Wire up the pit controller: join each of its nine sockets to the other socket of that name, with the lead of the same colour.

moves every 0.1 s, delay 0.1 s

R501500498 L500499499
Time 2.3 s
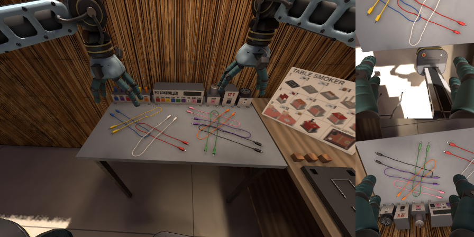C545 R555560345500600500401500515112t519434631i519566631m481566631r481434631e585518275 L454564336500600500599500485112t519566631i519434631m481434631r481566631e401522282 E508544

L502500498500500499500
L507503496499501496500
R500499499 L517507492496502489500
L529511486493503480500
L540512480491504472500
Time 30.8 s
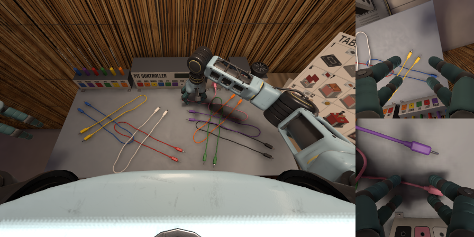C564 R521630340500600501400500493040t518472631i519528631m481529631r481472631e581581293 L396583284500600500405500530040t519528631i519472631m481472631r481528631e384527208 E500563

R500490499500458500500
R499492499500455500500
R498492499500455500500
R497493499500456500500
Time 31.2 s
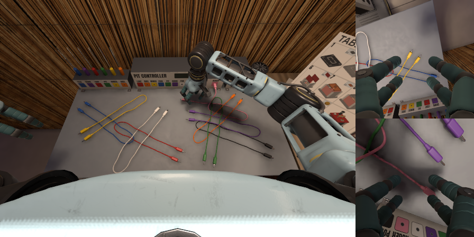C564 R521626339500600501416500446040t518472631i519528631m481529631r481472631e583578294 L396583284500600500405500530040t519528631i519472631m481472631r481528631e384527208 E500563

R495493499500459500500
R495495499500465500500
R496496500500477500500
hold
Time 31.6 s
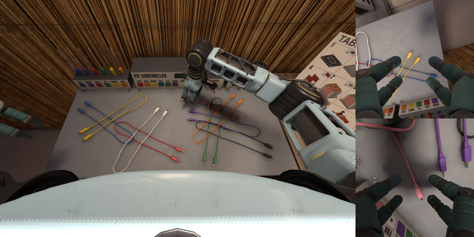C564 R519624339500600500454500411040t518472631i519528631m481529631r481472631e582575296 L396583284500600500405500530040t519528631i519472631m481472631r481528631e384527208 E500563

hold
hold
hold
R501504499500495500500t500505500i500495500m500495500r500505500
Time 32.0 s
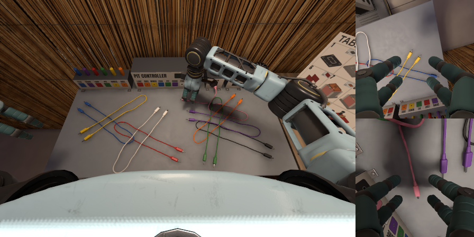C564 R518624339500600500462500407040t518472631i519528631m481529631r481472631e581575296 L396583284500600500405500530040t519528631i519472631m481472631r481528631e384527208 E500563

R500509499500489500500
R499514499500486500500t500505500m500495500r500505500
R499516499500487500500t500505500i500496500m500495500r500505500
R500516499500491500500t500501500i500499500m500499500r500501500
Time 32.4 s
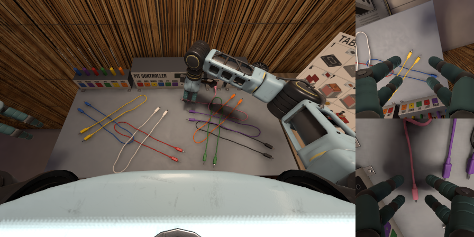C564 R518627339500600500474500403030t518477631i519524631m481524631r481477631e581575296 L396583284500600500405500530040t519528631i519472631m481472631r481528631e384527208 E500563

R501514499t500510497i500484495m500484495r500516495
R501511499t500501500i500497500m500498500r500502500
R501507499t500510497i500486495m500485495r500515495
Rt500497501i500505502m500505502r500495502
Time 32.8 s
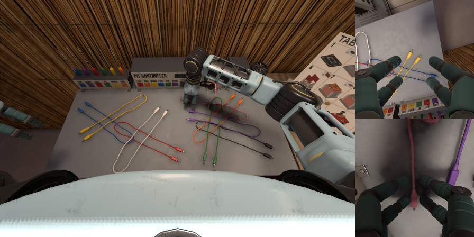C564 R518632339500600500480500402016t518483630i519515629m481516629r481485629e580577295 L396583284500600500405500530040t519528631i519472631m481472631r481528631e384527208 E500563

R500501499i500505502m500505502
Rm500508503r500492503
Rm500504501r500496501
Rm500501500
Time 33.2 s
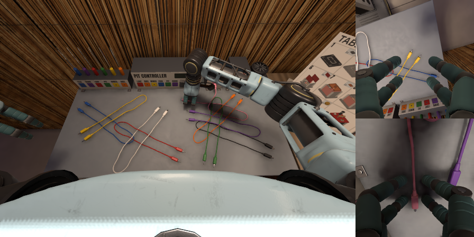C564 R517633339500600500480500402021t518481631i519519631m481519631r481481631e580577295 L396583284500600500405500530040t519528631i519472631m481472631r481528631e384527208 E500563

Rt500504500i500496500m500495500r500505500
R501499499500499500500r500505500
Rt500504500i500496500m500495500r500505500
Rt500504500i500496500m500495500r500505500
Rt500504500i500496500m500495500r500505500
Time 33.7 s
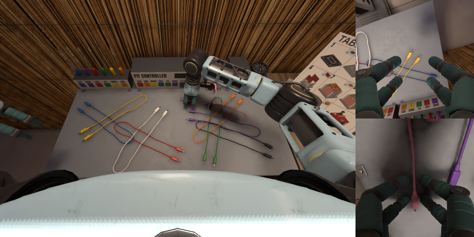C564 R517633339500600500481500402015t518485631i519516631m481515631r481484631e580577295 L396583284500600500405500530040t519528631i519472631m481472631r481528631e384527208 E500563

Rt500504500i500496500m500495500r500505500
Rt500504501i500496501m500499500r500501500
Rt500504500i500496500r500500499
Rt500505500i500495500m500500499r500500499
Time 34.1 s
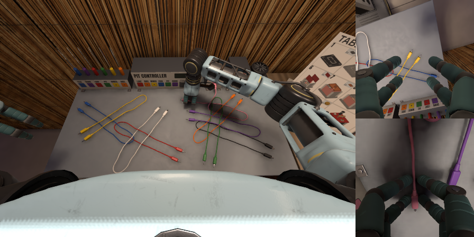C564 R517633339500600500481500402005t518490631i519511631m481513632r481487632e580577295 L396583284500600500405500530040t519528631i519472631m481472631r481528631e384527208 E500563

Rt500505500i500495500
Rt500505500i500495500
Rt500506500i500494500
Rt500506499i500493499
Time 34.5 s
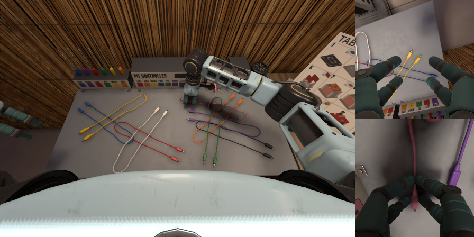C564 R517633339500600500481500402000t518494632i519508632m481513631r481486631e580577295 L396583284500600500405500530040t519528631i519472631m481472631r481528631e384527208 E500563

Rt500509496i500487494m500489496r500511496
Rt500525484i500464475m500466480r500534480
Rt500536470i500452451m500453458r500547459
Rt500538466i500450442m500451450r500548451
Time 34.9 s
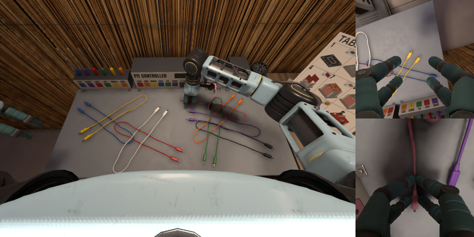C564 R517633339500600500481500402000t518496632i519507632m481511631r481489630e580577295 L396583284500600500405500530040t519528631i519472631m481472631r481528631e384527208 E500563

R501500499
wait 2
R501488499
R501477499500503501500
R501471499501515500500
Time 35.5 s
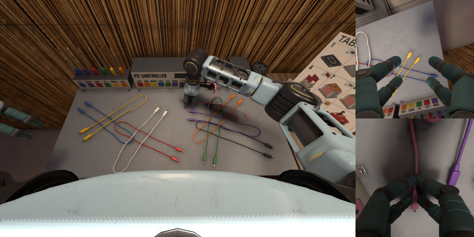C564 R517632339500600500481500402000t518497631i519506632m481510630r481490630e580577295 L396583284500600500405500530040t519528631i519472631m481472631r481528631e384527208 E500563

R501473499500529500500
R501477499500539500500
R501481499500543500500e499496502
R501483498500545500500
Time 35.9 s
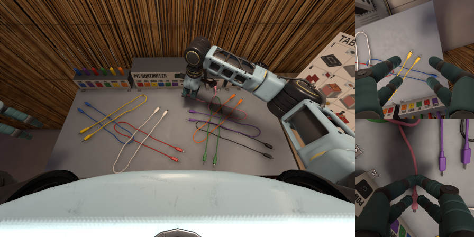C564 R517622339500600500453500412000t518497631i519506632m481510630r481490630e581575296 L396583284500600500405500530040t519528631i519472631m481472631r481528631e384527208 E500563

R500485498500545500500
R499491498500545500500
R498499498500544500500
R499508503500543500500
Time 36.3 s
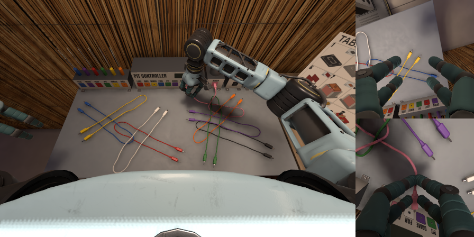C564 R517617339500600501413500451000t518497631i519506632m481510630r481490630e580575296 L396583284500600500405500530040t519528631i519472631m481472631r481528631e384527208 E500563

R500516508500539500500
R500521513500526500500
R500522513500512500500
R501515510
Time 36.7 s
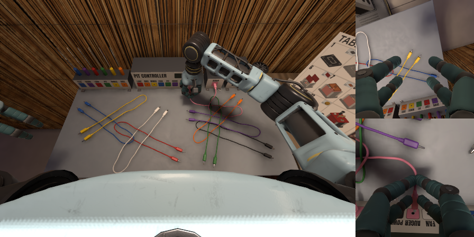C564 R517622342500600500400500497000t518497631i519506632m481510630r481490630e577578296 L396583284500600500405500530040t519528631i519472631m481472631r481528631e384527208 E500563

hold
hold
hold
R501500504
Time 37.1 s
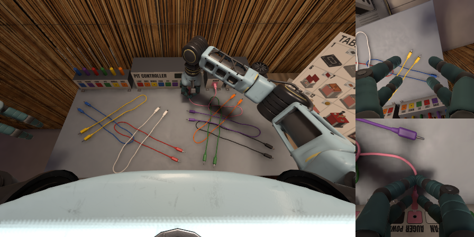C564 R517626344500600500400500500000t518497631i519506632m481510630r481490630e575579296 L397583284500600500405500530040t519528631i519472631m481472631r481528631e384527208 E500563

R501501509499499501500
R501500510
R501500508499499500500
R501499506
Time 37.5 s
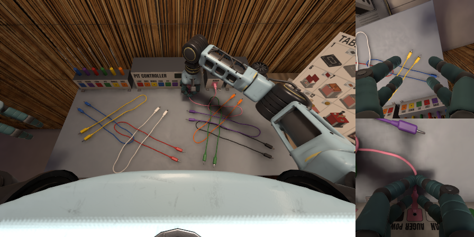C564 R517626347500600499400500499000t518497631i519506632m481510630r481490630e574578297 L396583284500600500405500530040t519528631i519472631m481472631r481528631e384527208 E500563

R501499505
R501499503
hold
hold
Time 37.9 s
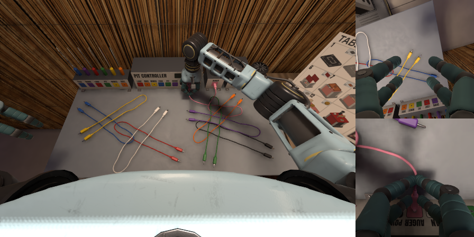C564 R517626349500600498400500499000t518497631i519506632m481510630r481490630e572577298 L397583284500600500405500530040t519528631i519472631m481472631r481528631e384527208 E500563

R501500503
R501500504
R501500506
R501500508
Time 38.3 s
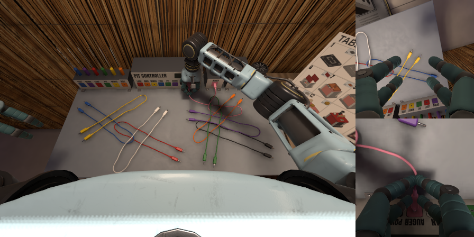C564 R517626350500600498400500498000t518497631i519506632m481510630r481490630e572577298 L396583284500600500405500530040t519528631i519472631m481472631r481528631e384527209 E500563

R501500510
R501500512
hold
hold
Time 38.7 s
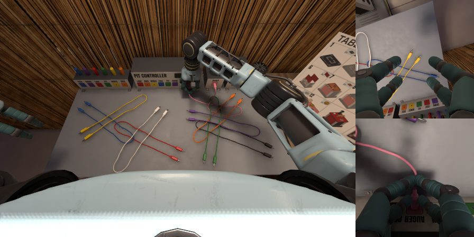C563 R517626352500600498400500498000t518497631i519506632m481510630r481490630e570576299 L396583284500600500405500530040t519528631i519472631m481472631r481528631e384527209 E500563

hold
hold
R501500502
R501500497
R501501496
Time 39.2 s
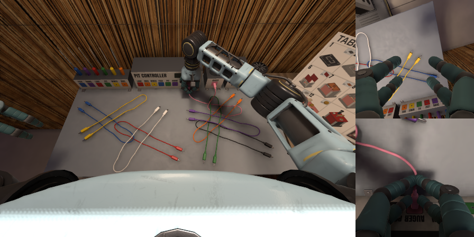C563 R517626352500600498400500498000t518497631i519506632m481510630r481490630e570576300 L396583284500600500405500530040t519528631i519472631m481472631r481528631e384527210 E500563

hold
R501500497
hold
hold
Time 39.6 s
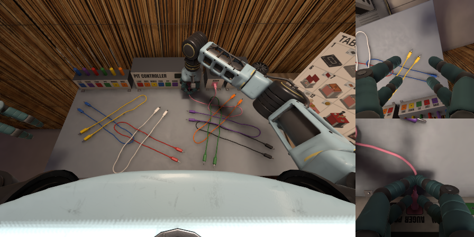C564 R517626350500600499400500499000t518497631i519506632m481510630r481490630e572577297 L396583284500600500405500530040t519528631i519472631m481472631r481528631e384527208 E500563

R501499498t500536468i500451444m500453451r500547452 L502506502500492500500
Rt500524480i500460463m500461468r500538469 L504514506500483500500
R500498498t500498496i500489490m500489493r500510493 L505521510500471500500
R501496498t500478500i500519499m500514500r500486500 L505524512500463500500
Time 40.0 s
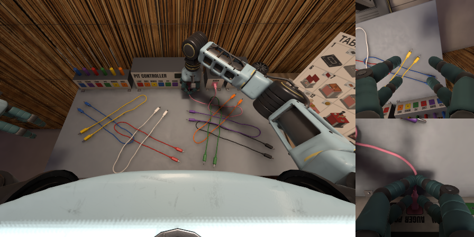C564 R517626350500600499400500499000t518497630i519506632m481510631r481490630e572577297 L397585285500600500402500522040t519528631i519472631m481472631r481528631e383527209 E500563

R501487496t500475501i500525500m500519500r500482500 L505524512501458500500
R503476494t500479502i500525502m500520501r500480501 L505523511501456501500
R513468486t500492501i500512501m500510501r500490501 L505521510501456501500
R526466479500499500500m500503500r500497500e532491496 L505520510501455500500
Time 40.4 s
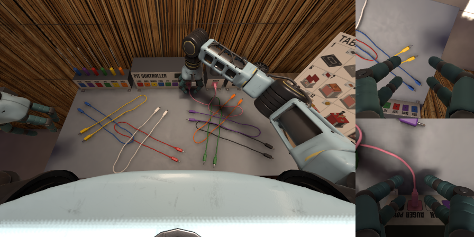C564 R517622349500600499400500499036t518473631i519525631m481526631r481474630e573576298 L398594289500600500404500472040t519528631i519472631m481472631r481528631e381527216 E500563

R538471472500498500500m500499500r500501500e547486491 L505520510501455500500
R545477467500497500500t500501500i500499500e556478486 L505519509500455500500
R549481464499496500500i500499500e557481479 L505519509500456500500
R550483462499496500500 L504519509500456500500
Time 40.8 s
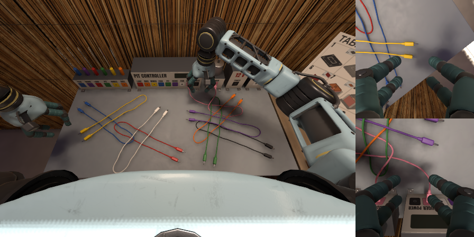C564 R528611340500600500400500497041t518471631i519529631m481529631r481471631e588571295 L400602293500600500434500425040t519528631i519472631m481472631r481528631e379528222 E500563

R550483463499495500500 L504519510501455501500
R550483463499495500500 L504520510501455501500
R550483464498495499500 L505521510501455501500
R550483464498495499500 L505522511501455500500
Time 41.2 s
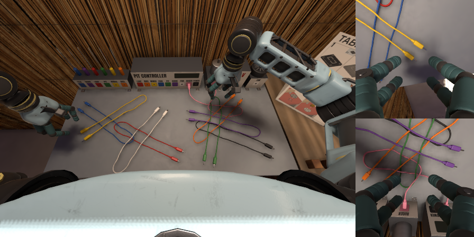C564 R546605327499600501400499491040t518472631i519528631m481528631r481471631e607567283 L401610297500600499485499401040t519528631i519472631m481472631r481528631e376532229 E500563

R550483464499494499500 L505523512501456500500
R550483463499494500500 L504524512500458500500
R550483463499494500500 L504523511500465501500
R549483463499495500500 L504519510501474501500
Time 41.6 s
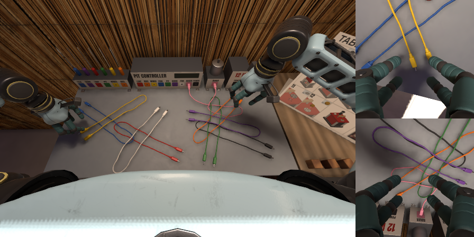C564 R563598314500600501401500484040t518472631i519528631m481528631r481471631e621560266 L402618302500600499540499408040t519528631i519472631m481472631r481528631e374539235 E500563

R549483463499495499500 L503512506501485500500
R549483463499495499500
R549482464499495500500
R549482464499496500500
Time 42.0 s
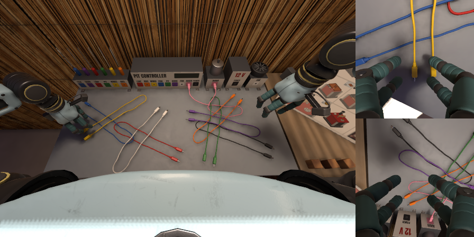C564 R581592301500600501403500477040t518472631i519528631m481528631r481472631e629548242 L403624305500600499561499420040t519528631i519472631m481472631r481528631e374544239 E500563

R548483465500496500500
R546484466500497500500
R538487472
R529490478
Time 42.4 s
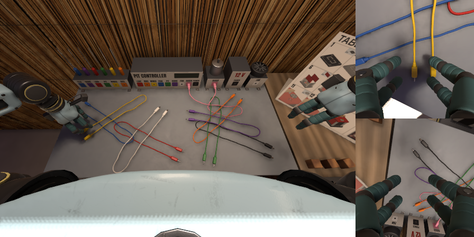C564 R598586289499600501404500472040t518472631i519528631m481528631r481472631e625535217 L403624305500600500560500420040t519528631i519472631m481472631r481528631e374544239 E500563

R517494487499499499500
hold
hold
R500500499500500500500
